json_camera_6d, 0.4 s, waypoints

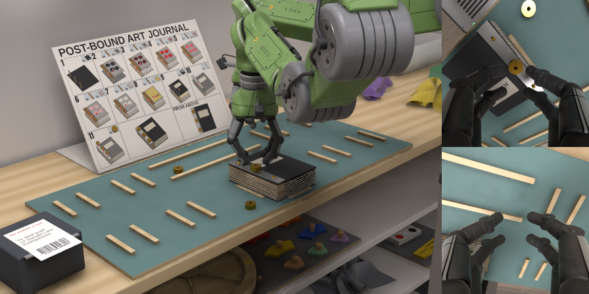R 71 -67 1579, 2 92 38, 53 -33 78, 32, tips 18 -24 147, 18 24 146, -18 24 146, -18 -24 147. L 71 17 1390, 2 92 38, -100 4 -3, 26, tips 18 21 147, 18 -21 147, -18 -20 147, -18 20 146. Base. Camera 626, -2 -92 -38
{"right": {"position": [0.071, -0.067, 1.579], "rotation": [-0.849, -0.188, 0.494, 0.528, -0.332, 0.782], "gripper": 0.032, "thumb": [0.018, -0.024, 0.147], "index": [0.018, 0.024, 0.146], "middle": [-0.018, 0.024, 0.146], "ring": [-0.018, -0.024, 0.147]}, "left": {"position": [0.071, 0.017, 1.390], "rotation": [0.041, 0.380, -0.924, -0.999, 0.037, -0.029], "gripper": 0.026, "thumb": [0.018, 0.021, 0.147], "index": [0.018, -0.021, 0.147], "middle": [-0.018, -0.020, 0.147], "ring": [-0.018, 0.020, 0.146]}, "base": [0.000, 0.000, 0.000]}

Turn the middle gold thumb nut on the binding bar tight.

{"right": {"position": [0.071, -0.067, 1.579], "rotation": [-0.849, -0.188, 0.494, 0.528, -0.332, 0.782], "gripper": 0.032, "thumb": [0.019, -0.024, 0.147], "index": [0.018, 0.024, 0.146], "middle": [-0.018, 0.024, 0.146], "ring": [-0.018, -0.024, 0.147]}, "left": {"position": [0.057, 0.021, 1.383], "rotation": [0.814, 0.208, -0.543, -0.581, 0.321, -0.748], "gripper": 0.027, "thumb": [0.018, 0.021, 0.147], "index": [0.018, -0.021, 0.147], "middle": [-0.018, -0.021, 0.147], "ring": [-0.018, 0.021, 0.147]}, "base": [0.000, 0.000, 0.000]}
